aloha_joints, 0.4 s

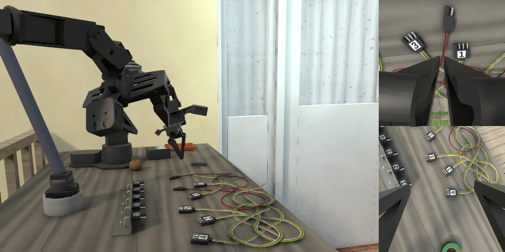R joints 44 -34 125 11 48 143, 262 -229 253, 36 56 -74, 93 -30 22, 66. L joints 59 16 90 -12 66 58, 330 97 116, 24 -2 -97, 9 100 0, 4. Camera 310 -795 332, 5 99 -14, 100 -5 -2
[1.031, 0.285, 1.572, -0.214, 1.147, 1.012, 0.06, 0.776, -0.599, 2.185, 0.200, 0.846, 2.497, 1.00]

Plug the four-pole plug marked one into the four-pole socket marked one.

[0.956, 0.328, 1.619, -0.225, 1.055, 1.060, 0.62, 0.776, -0.599, 2.185, 0.200, 0.846, 2.497, 1.00]
